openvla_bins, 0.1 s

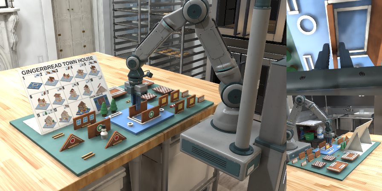R -35 54 1392, 0 93 37, 71 26 -65, 18. Base. Camera 1547, 0 -93 -37

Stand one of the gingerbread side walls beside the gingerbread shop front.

129 119 126 128 128 128 41 128 128 128
